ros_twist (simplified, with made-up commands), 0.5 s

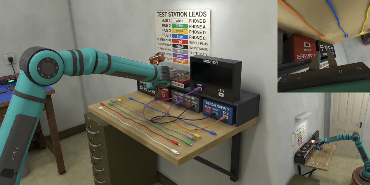R 978 136 76, 43 71 -56, -86 52 0, 23. Camera 67 -878 535, 59 74 -33, 77 -64 -7

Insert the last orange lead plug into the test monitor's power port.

twist: {linear: {x: 0.003, y: 0.006, z: -0.016}, angular: {x: -0.01, y: 0.01, z: 0.00}}
gripper: {position: 0.023}
